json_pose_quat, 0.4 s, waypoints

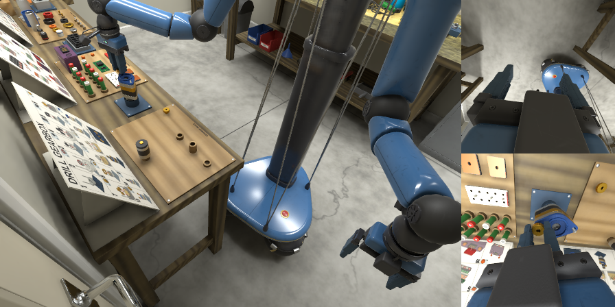R 376 -588 951, 0 0 -100, -12 99 0, 24. L 477 404 923, 0 0 -100, 0 -100 0, 94. Base. Camera 832 242 1484, -56 -36 -75, -61 79 7
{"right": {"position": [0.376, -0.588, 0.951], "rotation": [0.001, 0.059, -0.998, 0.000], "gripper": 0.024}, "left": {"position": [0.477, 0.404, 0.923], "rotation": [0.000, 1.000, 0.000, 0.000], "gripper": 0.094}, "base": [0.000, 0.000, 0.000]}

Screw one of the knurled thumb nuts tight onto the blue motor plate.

{"right": {"position": [0.376, -0.589, 0.951], "rotation": [0.000, -0.327, -0.945, -0.001], "gripper": 0.011}, "left": {"position": [0.476, 0.404, 0.924]}}
